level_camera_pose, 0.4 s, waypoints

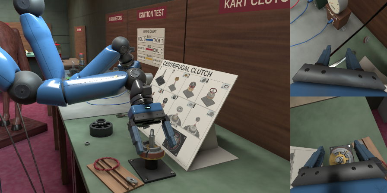R 36 306 634, 30 71 -64, -91 0 -42, 90. L -43 239 1188, 27 80 53, 89 0 -45, 46. Base. Camera 1234, 0 25 97, 100 -2 0
R509577409530571436409500458090 L489560547527580553589500455046 B500500500

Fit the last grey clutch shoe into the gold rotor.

R495561402535566434412500453090 L513565559509592539599497484046
